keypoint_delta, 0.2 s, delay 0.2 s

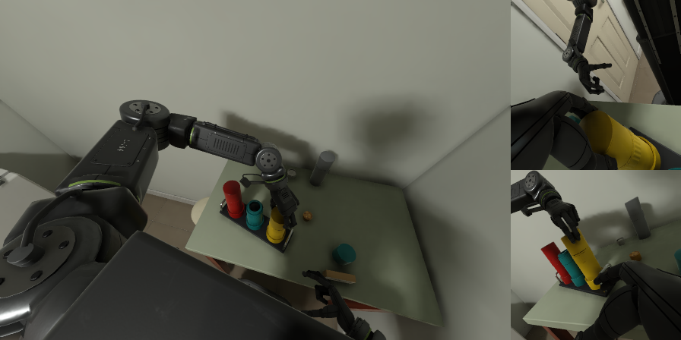R 138 575 26, -92 34 21, 22 0 98, 77, tips 13 -6 105, 20 84 105, 5 84 105, -8 34 55, -18 32 50. L 75 502 216, -1 100 0, -57 -1 82, 51, tips 12 -9 105, 20 -72 105, 5 -73 105, -9 -36 47, -19 -35 43. Base. Head 23 52. Camera 677, 0 78 62, 100 0 0

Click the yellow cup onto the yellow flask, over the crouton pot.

R500500500t500499500i500500500m500500500r500501499l500500500 L500511499508501488490501512t504457486i498524496m500522495r500501500l500500500 B500500500
